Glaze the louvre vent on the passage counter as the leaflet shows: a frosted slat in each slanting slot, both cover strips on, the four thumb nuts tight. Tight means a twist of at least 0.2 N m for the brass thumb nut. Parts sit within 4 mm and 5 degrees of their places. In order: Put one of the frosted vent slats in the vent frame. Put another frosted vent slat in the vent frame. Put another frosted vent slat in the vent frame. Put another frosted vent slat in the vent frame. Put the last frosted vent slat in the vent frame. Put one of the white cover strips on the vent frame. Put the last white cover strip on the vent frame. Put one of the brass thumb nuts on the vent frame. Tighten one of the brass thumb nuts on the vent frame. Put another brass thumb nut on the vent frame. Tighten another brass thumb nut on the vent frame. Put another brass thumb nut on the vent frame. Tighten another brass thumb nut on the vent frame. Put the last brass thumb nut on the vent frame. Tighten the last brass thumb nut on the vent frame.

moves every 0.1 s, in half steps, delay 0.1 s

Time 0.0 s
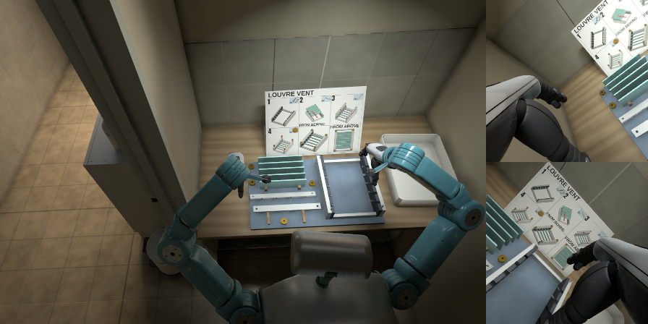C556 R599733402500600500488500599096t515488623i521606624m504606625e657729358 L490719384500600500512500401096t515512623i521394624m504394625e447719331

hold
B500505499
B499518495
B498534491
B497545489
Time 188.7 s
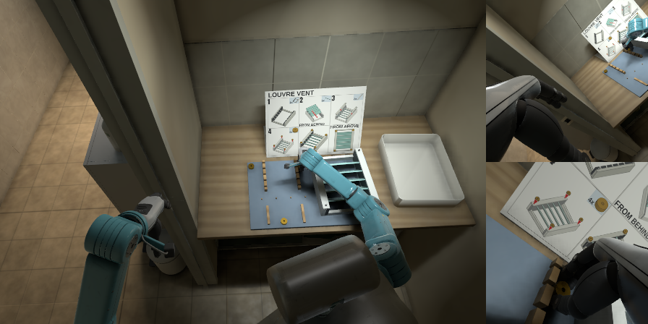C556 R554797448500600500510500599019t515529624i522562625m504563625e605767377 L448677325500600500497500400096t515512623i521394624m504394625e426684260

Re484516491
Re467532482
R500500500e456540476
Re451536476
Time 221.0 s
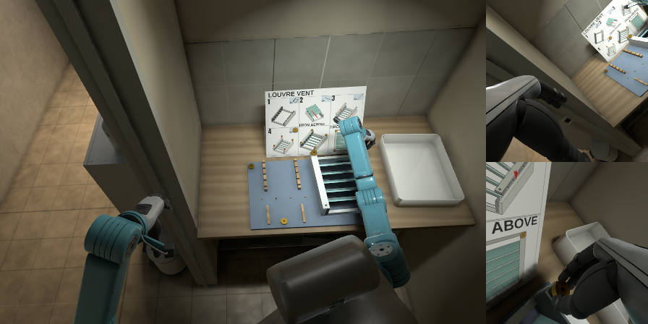C556 R614780458500600501597500525019t514530624i521564625m504563625e602757383 L448677325500600500497500400096t515512623i521394624m504394625e426684260

R500500500
Rt503504499i500498499m501500500
R500500500500490500500t501503499i500499499m501500500
R502500501500450500500t500501500i500499500m500499500
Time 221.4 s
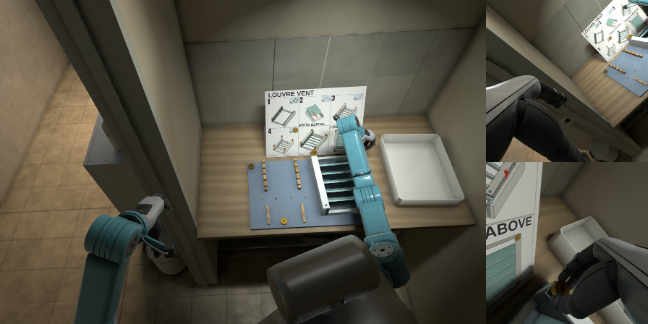C556 R614780458500600500596500526020t515529624i521565625m504564625e602758383 L448677325500600500497500400096t515512623i521394624m504394625e426684260

R500502503500410500500t499499500i500500501m499500500
R500500500498392499500t499499500i500501500m499501500
R501500498498388499500t499499500i500502500m500502500
R501500498499388502500t499498500i500503500m500503500
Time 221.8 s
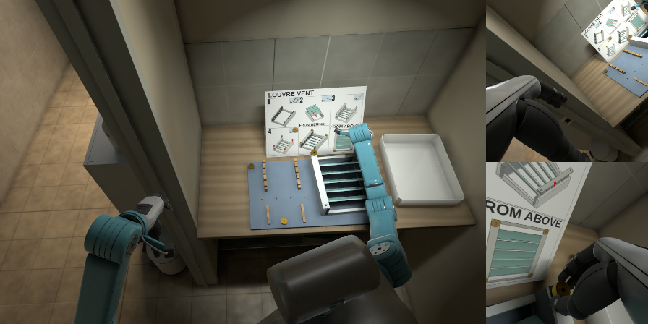C556 R614780458501600500563500577023t515527624i521565625m504564625e613764376 L448677325500600500497500400096t515512623i521394624m504394625e426684260

R501500498499388502500t499498500m500503500
R500498500502388501500
R500498500502388501500t500499500i500501500
R500500500499388502500m500501500
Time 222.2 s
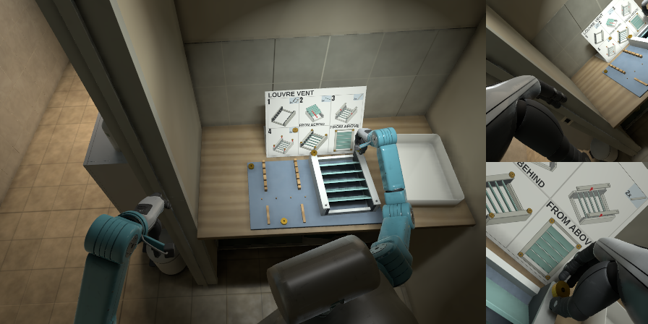C556 R614780458501600500477500597028t514525624i521568625m504568625e628762370 L448677325500600500497500400096t515512623i521394624m504394625e426684260

R502498501499392502500t501503500i500497500m500498500
R503498500500406503500t501505499i500497499m501499500
R503500500500422503500t501503500i500497500m500498500
R500500500500434500500t500503499m501500500
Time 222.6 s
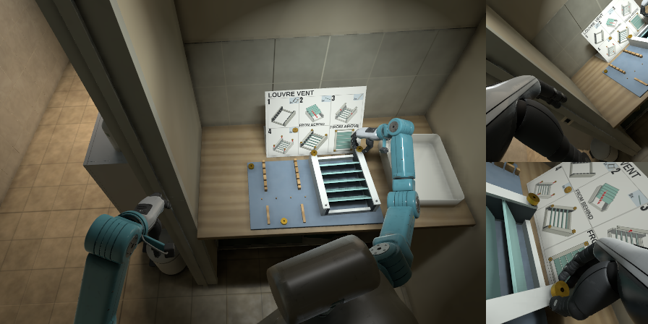C556 R614780457500600500424500565024t515527624i521565625m504567625e628752376 L448677325500600500497500400096t515512623i521394624m504394625e426684260

R499498502501480498500t500506499i500497500m500499500
R499500502500534500500t500511497i500494498m500498499
R500500500500562500500t500512497
R500500500500578500500t501512497i500494498m500497499e528562453
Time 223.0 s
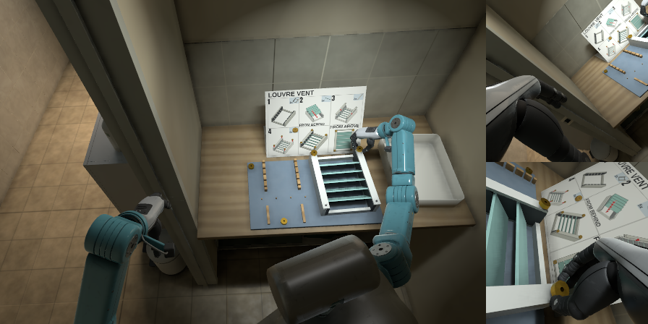C556 R615780457500600500427501568021t515529624i521564625m504565624e628751376 L448677325500600500497500400096t515512623i521394624m504394625e426684260

R499500502500596500500
R499500502502608501500
R499500502502612501500e483540483
R499500502500612500500t503511498
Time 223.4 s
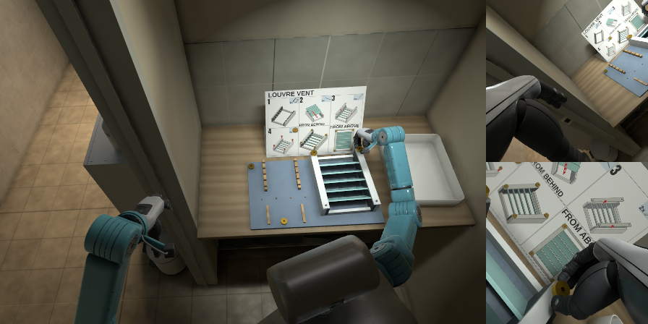C556 R614780457500600500492500600019t514529624i522563625m504564624e629762369 L448677324500600500497500400096t515512623i521394624m504394625e426684260

R499500502500612500500t504511498
R499500502501614498500m500498500
R500500503501614498500
R500500503498612499500t501505499i499497499m500499500
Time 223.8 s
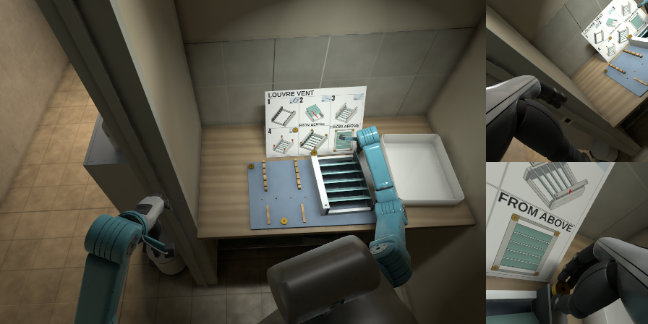C556 R614780458499600501568500573019t514530624i522563625m504563624e616763375 L448677324500600500497500400096t515512623i521394624m504394625e426684260

R500500503498612499500t499501500i500499500
R500498500500556497500t499500500i500501500m500501500
R498500499500468497500t500499500i500502500m500502500
R501500498498408499500t501498500i500502500m500502500
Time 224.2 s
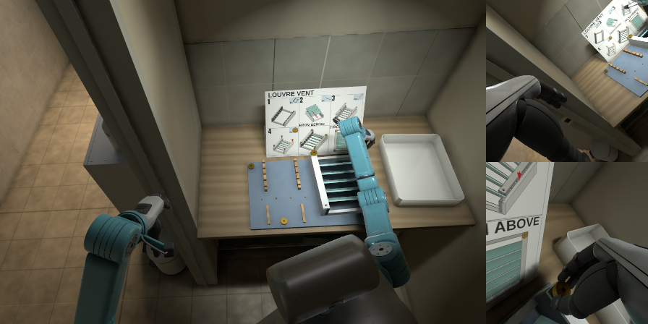C556 R614780458500600501589500547022t513528625i522565625m504565625e608760380 L448677325500600500497500400096t515512623i521394624m504394625e426684260

R501500498498390499500t500497500i500502500m500503500
R500500500500388500500t500498499i500502500
R500500500500388500500i500501500m500501500
R501498498500386500500t501499500i500501500m500501500
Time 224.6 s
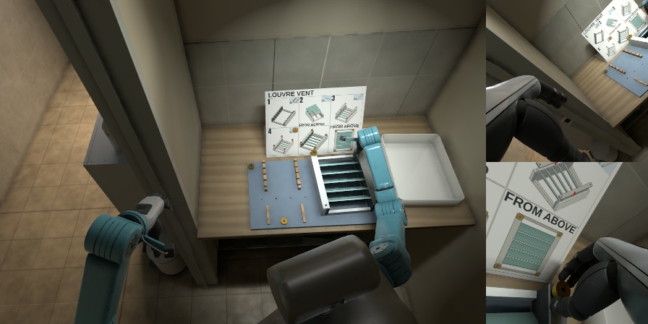C556 R614780458500600500528500596027t514526624i522567625m504568625e624764371 L448677325500600500497500400096t515512623i521394624m504394625e426684260

R501498498500386500500i500501500
R502500501499388502500i500502500
R502500501499388502500t501501500
R502498501500400503500
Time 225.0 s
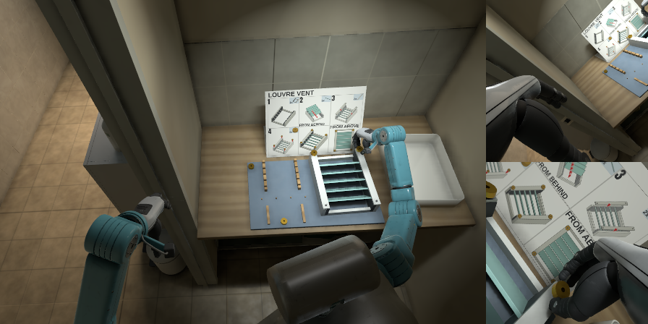C556 R614780458501600499457501590029t514525624i522568625m504568625e630759370 L448677325500600500497500400096t515512623i521394624m504394625e426684260

R500498500500418503500t501506499i499498500m500499500
R502500501500428500500t500503500i499499500
R500500500500452500500t500501500i500497500m500496500
R497500500502504501500t500498500i500497500e497512498
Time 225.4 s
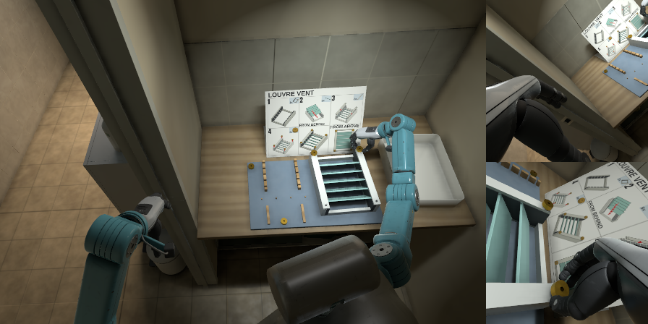C556 R614780458500600500413500549026t515527624i521567625m504567625e624744381 L448677325500600500497500400096t515512623i521394624m504394625e426684260

R500500500500548500500m500497501e517560468
R501500498500568500500t500505499i500501500m500501500
R500500500500586500500t500510498i500498499m500500499
R500500500500602500500t501513498i500495499m500499499e509556460
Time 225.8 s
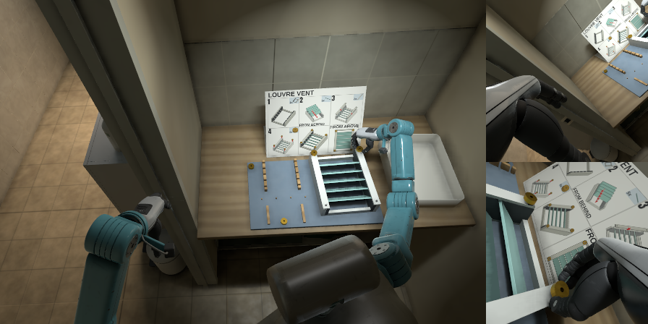C556 R614780458500600500444500583023t515528624i521566625m504565625e629757373 L448677325500600500497500400096t515512623i521394624m504394625e426684260

R499500502500610500500t502512497m500498499
R499500502500612500500
R498500503500612500500t502511498i499494499m500498500
R498500503500612500500i499494498
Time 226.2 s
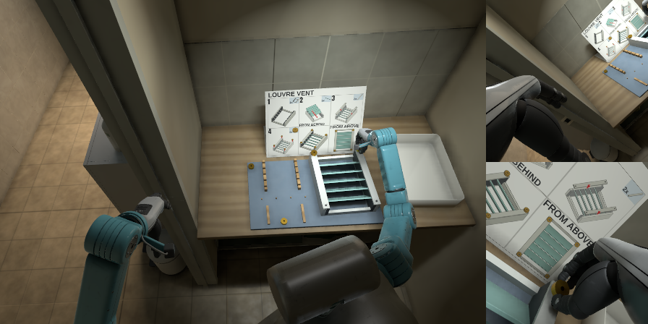C556 R614780457500600499521501598019t514530624i521564625m504564624e624764371 L448677324500600500497500400096t515512623i521394624m504394625e426684260

R499500504501612498500
R500502503501612498500
R500500503498612499500t503509498i500497499m500499500
R499500502498606499500t503508498m501500500
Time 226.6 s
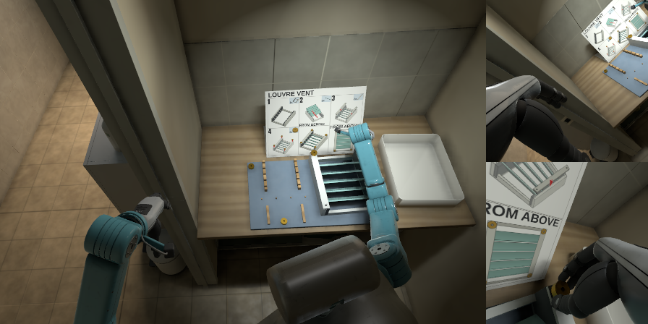C556 R614780458499600500586501552019t513530624i521564625m504563625e609761379 L448677324500600500497500400096t515512623i521394624m504394625e426684260

R499500502500568497500t503507498i500498500
R500500500t503506499
Rm500499499
Rt503506498i500496499
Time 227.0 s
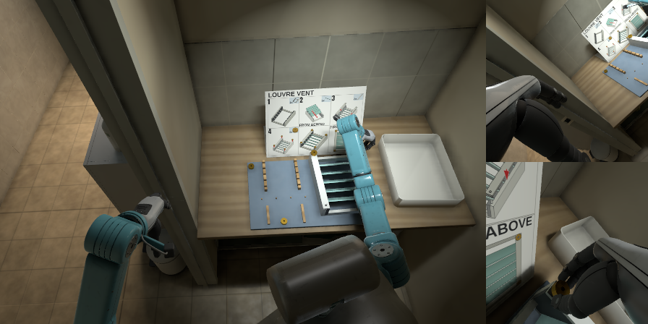C556 R614780458500600501597500524020t514530624i521565625m505564625e602757383 L448677324500600500497500400096t515512623i521394624m504394625e426684260

R500500500498494499500t502505499i500497499
R502500501500456500500t501502500i500499500m500500501
R500502503499414502500t500499500i500501500
R500500500500392500500t499499500i500502500m500501500
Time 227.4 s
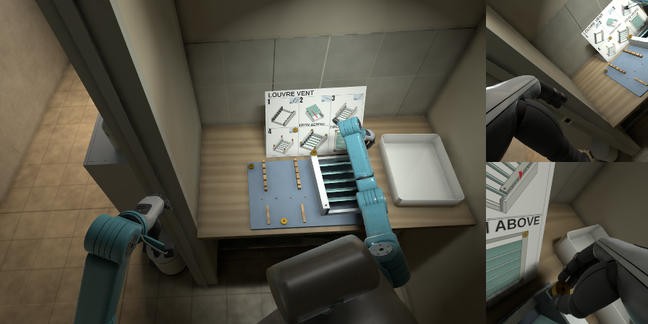C556 R614780458500600500585500553022t515529625i521565625m504565625e609762379 L448677325500600500497500400096t515512623i521394624m504394625e426684260

R501500498500386500500t499498500i500503500m500502500
R501500498500386500500t499498500i500503500m500503500
R500500500500388500500t499498500
R500500500500388500500
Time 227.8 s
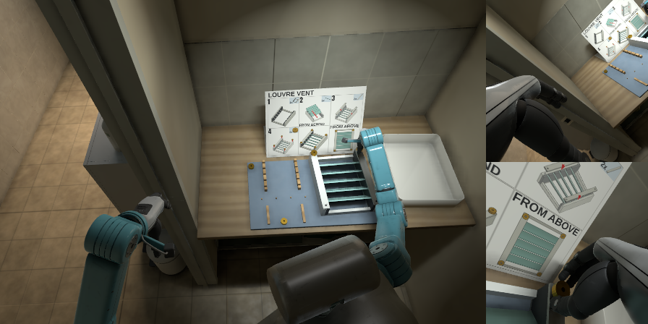C556 R614780458501600500519500598027t514526625i521568625m504567625e624765371 L448677325500600500497500400096t515512623i521394624m504394625e426684260

R501498498499388502500t500498500m500501500
R503498500499388502500t501499500m500501500
R502498501500390503500t501503500i500498500m500498500
R500498500500406503500t501505499i500499500m500499500
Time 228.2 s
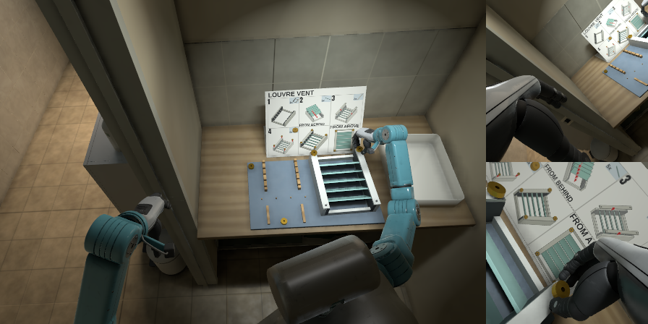C556 R614780458501600499442501581028t514525625i521568625m504568625e629756373 L448677325500600500497500400096t515512623i521394624m504394625e426684260

R500498500502422501500t501508498i500497499m500498499
R502500501500432500500t501501500i500501500m499500500
R500500503500472500500t500505499i500498500m500499500
R499498502500526500500t500508498i499496499m500498499
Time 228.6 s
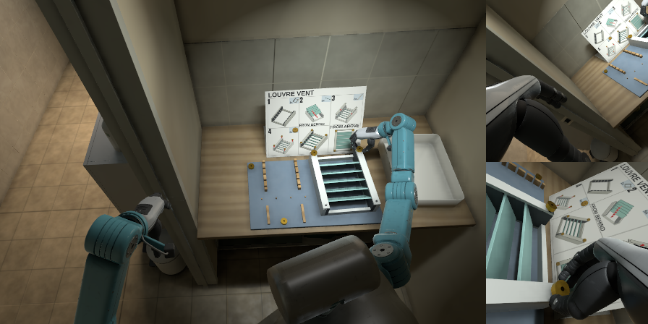C556 R614780458500600500413500549025t516527625i521567625m504567625e624744381 L448677325500600500497500400096t515512623i521394624m504394625e426684260

R500500500500558500500t500513497i499493499m500496499
R498500499500574500500t500512497m500497499e529564452
R497500500500592500500i500495499
R498500503500606500500i500494498m500499500
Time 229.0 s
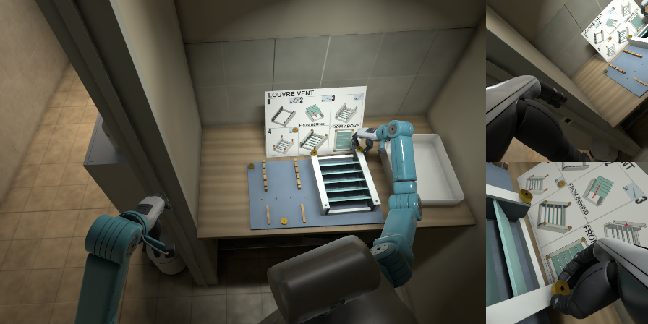C556 R615780457501600499450501587020t514530624i521564625m504564624e630757372 L448677325500600500497500400096t515512623i521394624m504394625e426684260

R499500502502612501500t503511497
R499500502503612500500i500495499e468532500
R498500503501612498500
R498500503500614500500
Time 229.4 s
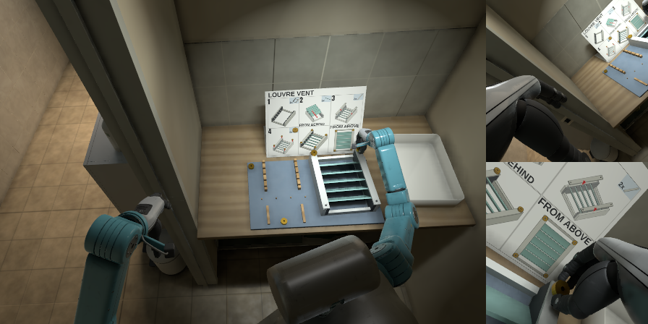C556 R614780457500600500528500596019t514530624i521564625m504564624e625763371 L448677324500600500497500400096t515512623i521394624m504394625e426684260

R500500503500614500500m500498499
R500500503500612500500t502506499i499497499m500499500
R500500503498612499500t500501500i500499500m500500501
R499500502500572497500t500499500i500501500m500501500
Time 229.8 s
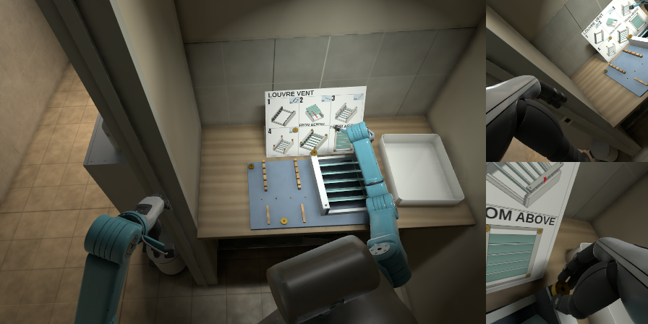C556 R614780458498600501590501544020t514529624i521564625m504563625e608760380 L448677324500600500497500400096t515512623i521394624m504394625e426684260

R499500502500486497500t500499500i500502500m500502500
R500500500500418497500t501498500i500503500m500502500
R501500498500392497500m500502500
R501500498498388499500t500498500
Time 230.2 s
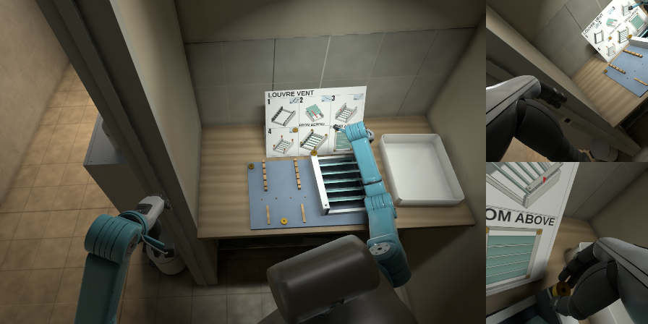C556 R614780458500600500574500567024t515527624i521566625m504566625e612762378 L448677325500600500497500400096t515512623i521394624m504394625e426684260

R500498500499388502500
R500498500499388502500m500501500
R501498498500388500500t500499500i500501500m500502500
R501500498502386501500
